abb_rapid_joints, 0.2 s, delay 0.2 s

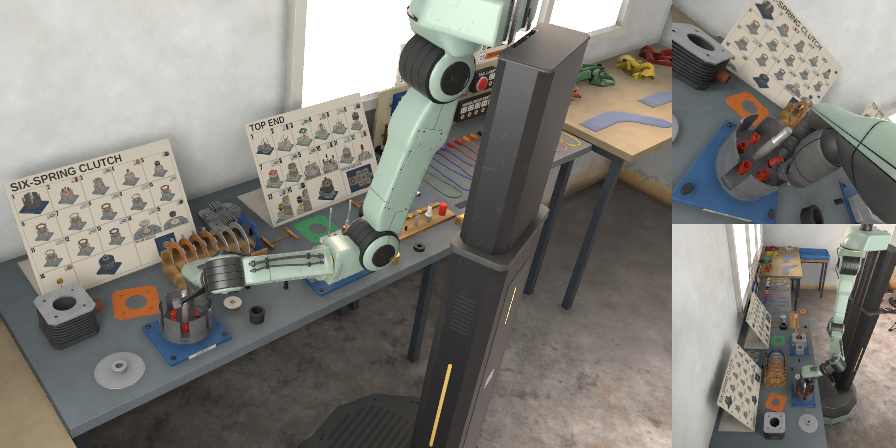R joints -62 9 92 -47 -101 80, 426 318 79, 10 -13 -99, 87 -47 15, 1, tips 20 42 148, 21 70 150, 8 54 75, -13 51 68. Torso joints 704. Base. Camera -424 1201 1178, 41 -71 -58, -84 -54 8
MoveAbsJ [-62.0,8.5,92.1,-46.8,-100.7,80.2], vmax, fine, tool0;
g_MoveTo 0.6;
Set_thumb [20.0,42.1,148.5];
Set_index [21.4,69.8,150.2];
Set_middle [8.0,53.6,75.5];
Set_ring [-13.5,51.4,67.6];
Set_torso [703.9];
Set_base [0.0,0.0,0.0];

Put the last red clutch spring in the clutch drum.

MoveAbsJ [-61.9,8.5,91.2,-46.7,-100.0,80.9], vmax, fine, tool0;
g_MoveTo 0.5;
Set_thumb [21.2,50.7,146.2];
Set_index [22.3,60.5,147.3];
Set_middle [8.0,53.6,75.7];
Set_ring [-13.4,51.0,67.8];
Set_base [0.1,0.0,0.0];
